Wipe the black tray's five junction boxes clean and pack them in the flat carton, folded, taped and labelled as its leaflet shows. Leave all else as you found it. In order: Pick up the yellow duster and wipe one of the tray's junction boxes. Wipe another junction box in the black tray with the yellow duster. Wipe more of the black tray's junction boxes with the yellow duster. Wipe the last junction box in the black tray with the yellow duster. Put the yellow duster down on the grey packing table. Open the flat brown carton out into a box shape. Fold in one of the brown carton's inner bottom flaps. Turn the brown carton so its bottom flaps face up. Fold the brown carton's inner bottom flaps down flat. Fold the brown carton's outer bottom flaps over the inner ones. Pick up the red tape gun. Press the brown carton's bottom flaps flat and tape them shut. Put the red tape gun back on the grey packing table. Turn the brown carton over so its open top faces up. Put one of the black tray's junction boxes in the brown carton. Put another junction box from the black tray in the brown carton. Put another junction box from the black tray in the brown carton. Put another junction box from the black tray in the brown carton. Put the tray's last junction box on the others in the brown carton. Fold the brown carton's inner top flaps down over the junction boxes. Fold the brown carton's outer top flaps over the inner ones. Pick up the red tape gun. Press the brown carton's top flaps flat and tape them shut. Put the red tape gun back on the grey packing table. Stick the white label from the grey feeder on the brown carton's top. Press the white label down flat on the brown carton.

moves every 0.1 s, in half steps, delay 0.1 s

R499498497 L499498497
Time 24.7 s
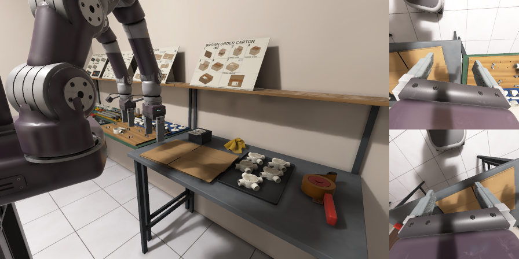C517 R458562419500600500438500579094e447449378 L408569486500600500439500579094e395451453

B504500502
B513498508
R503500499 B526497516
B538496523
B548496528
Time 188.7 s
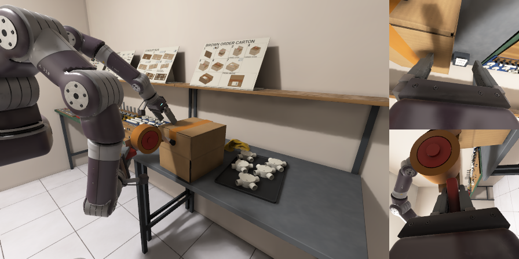C517 R437571401493488599511598513026e447510342 L465559467542581540428504569094e384474432

R502464505483500515500
R506440507477500521500
R506424511473498526500
R514414518466498532500
R522408526462498537500
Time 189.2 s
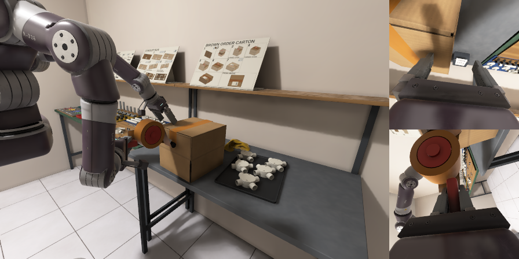C517 R439559403494510599491599490026e444489343 L465559467542581540427503569094e384474432

R530404533462498539500
R536410540462498537500
R543420549463500535500
R547430550466502534500
R544444547471502530500
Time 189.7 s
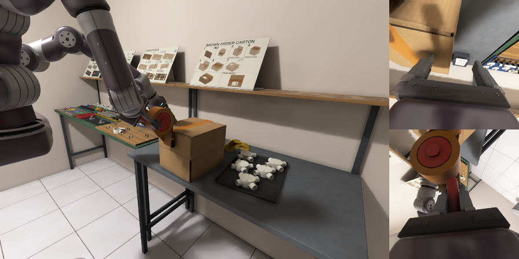C517 R448537413483545588457577452027e428452358 L465559467542581540428504569094e384474432

R540456541478502524500
R533470536482502519500
R525478529486502514500
R514486518
R505492508503500497500
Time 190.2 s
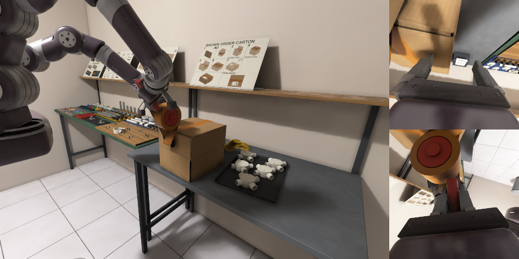C517 R457529422472559576442553438027e427446366 L465559467542581540428504569094e384474432

hold
hold
R487502489512500490500 L488490504
R472506472519498484500 L483466511
R452504445522496476500 L483444511
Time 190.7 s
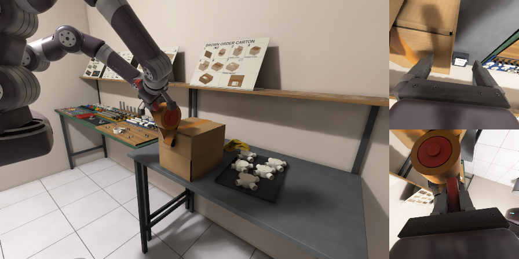C517 R456530421474556578444558440027e426446365 L465557468541582540428502569094e384473432

R442502422519490473500 L480442507
R472514412505472465500 L484462502
R515532411488454459500
R553546411478446457500
R573550410475446458500
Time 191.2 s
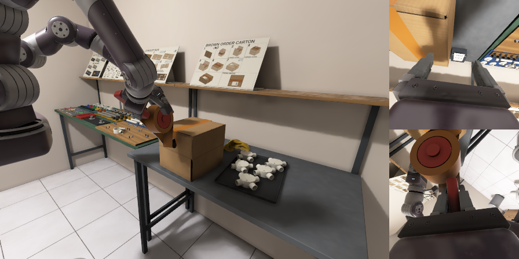C517 R452535400471561574480572433026e424446357 L462548470540582541428501569094e380467432

R582548409478452457500
R588546412482462457500
R597542420489472457500
R608538432498482456500
R619536447506496455500
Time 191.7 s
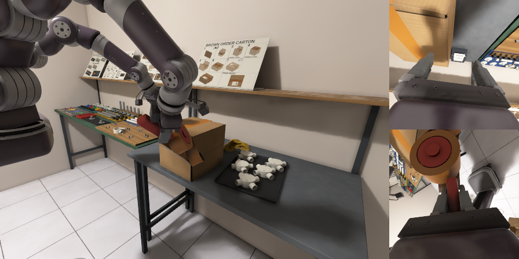C517 R477548378475582551531557424026e438454352 L462548470540582541428501569094e380466432

R624538462514506452500
R621548486519508451500
R610562510521506452500
R591574535521502457500
R572582551517502462500 L496498500
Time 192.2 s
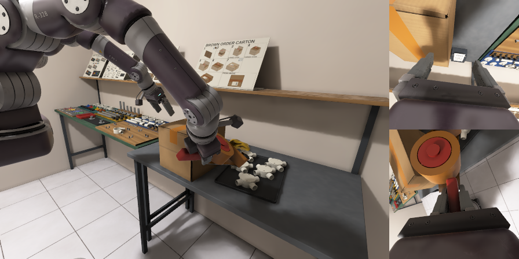C517 R508562374509576564552551431027e449470345 L462548470540582541428501569094e380467432

R550576549512502468500
R531560537509502476500
R514530520506502485500
R502506505
hold
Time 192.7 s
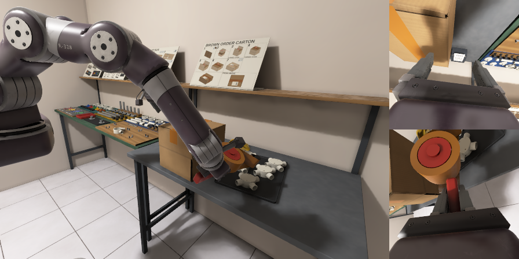C517 R519578384525568569561545434026e456488348 L462548470540582541428501569094e379466432

hold
R497496501
hold
hold
R497494503503500497500
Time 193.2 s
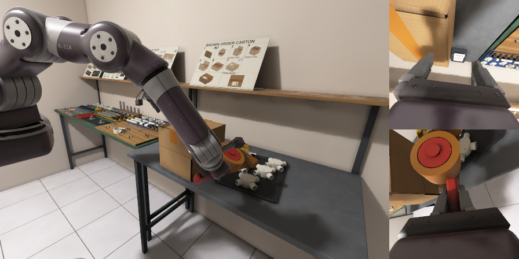C517 R519578384525568569561545434026e456488348 L462548470540582541428501569094e380466432

hold
hold
hold
B502498500
B507492500
B514484500
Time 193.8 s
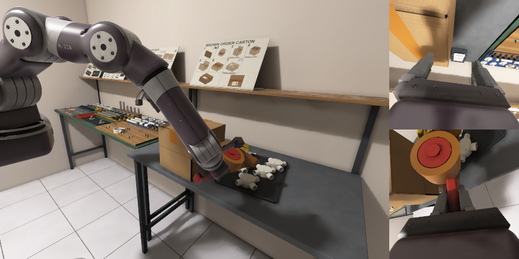C517 R519578384525567570561545435026e457488348 L462548470540582541428501569094e380466432

B521475500
B527467500
B533460501
B538456501
B541452500
